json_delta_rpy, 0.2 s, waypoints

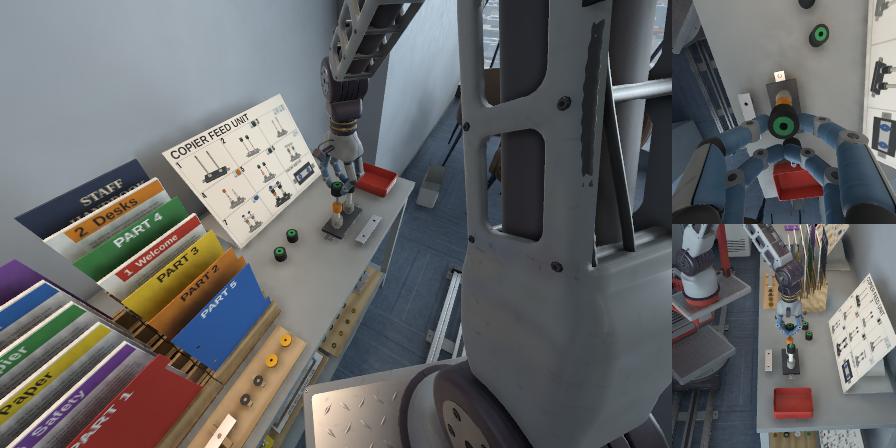R 823 78 163, 1 0 -100, 76 65 1, 26, tips 18 -21 146, 18 21 146, -18 5 141, -18 -6 141. Head -9 47. Camera 307 177 574, 67 -11 -73, -16 -99 0

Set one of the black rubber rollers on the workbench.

{"arm": {"position": {"x": 4.9, "y": 5.3, "z": 33.0}, "rotation": {"roll": 0.0, "pitch": 0.0, "yaw": 1.0}, "grip": 0.09, "thumb": {"thumb_x": 0.0, "thumb_y": 10.0, "thumb_z": -3.0}, "index": {"index_x": 0.0, "index_y": -16.0, "index_z": -5.0}, "middle": {"middle_x": 0.0, "middle_y": 1.0, "middle_z": 1.0}, "ring": {"ring_x": 0.0, "ring_y": -1.0, "ring_z": 1.0}}, "head": {"pan": -0.2, "tilt": 0.0}}
